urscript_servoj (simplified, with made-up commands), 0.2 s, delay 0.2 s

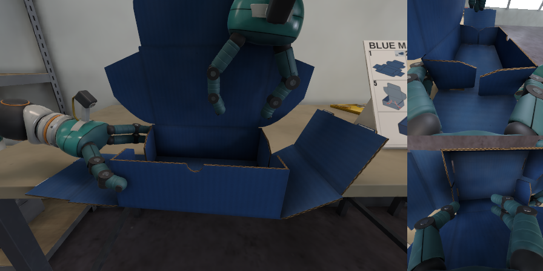R joints 96 51 -54 116 84 -96 -2, 453 -64 918, 12 12 -99, 7 99 13, 58, tips 0 -37 146, 12 37 147, -12 38 147. L joints 49 58 -36 93 137 -58 1, 464 103 827, -7 -96 -26, -100 7 0, 126, tips 0 89 135, 12 -80 141, -12 -79 143. Torso joints 407. Base. Head 0 22. Camera 192 0 973, 93 0 -37, 0 -100 0
right: servoj([1.6698, 0.8942, -0.9449, 2.0281, 1.4600, -1.6800, -0.0325])
right: rq_move(138)
right: set_thumb([0.000, -0.037, 0.146])
right: set_index([0.012, 0.037, 0.147])
right: set_middle([-0.012, 0.038, 0.147])
left: servoj([0.8478, 1.0183, -0.6252, 1.6275, 2.3886, -1.0196, 0.0240])
left: rq_move(0)
left: set_thumb([0.000, 0.089, 0.135])
left: set_index([0.012, -0.080, 0.141])
left: set_middle([-0.012, -0.079, 0.143])
set_torso([0.407])
set_base([0.000, 0.000, 0.0000])
set_head([-0.0013, 0.3838])

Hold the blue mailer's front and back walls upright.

right: servoj([1.3678, 1.3213, -0.6040, 2.0066, 1.8927, -1.4625, -0.5582])
right: rq_move(133)
right: set_thumb([0.000, -0.038, 0.146])
right: set_index([0.012, 0.038, 0.147])
left: servoj([0.7902, 1.0380, -0.6102, 1.6932, 2.3776, -0.9229, 0.0462])
left: set_thumb([0.000, 0.076, 0.142])
left: set_index([0.012, -0.079, 0.141])
left: set_middle([-0.012, -0.053, 0.151])
set_torso([0.409])
set_base([0.000, 0.000, -0.0001])
